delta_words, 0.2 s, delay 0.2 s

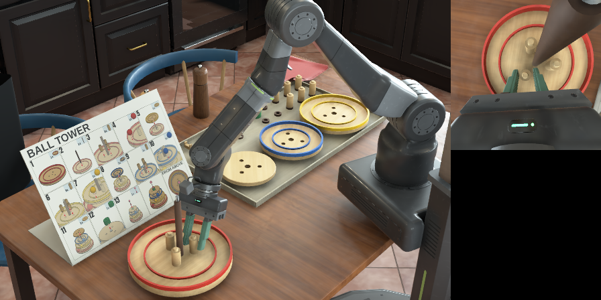R -82 1100 1281, -21 89 -41, -88 0 47, 31. Base. Camera 1152, 0 55 84, 100 1 0

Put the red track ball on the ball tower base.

R right 1 up 42 away 10 tipaway 1 tipright 1 open 16 B500500500
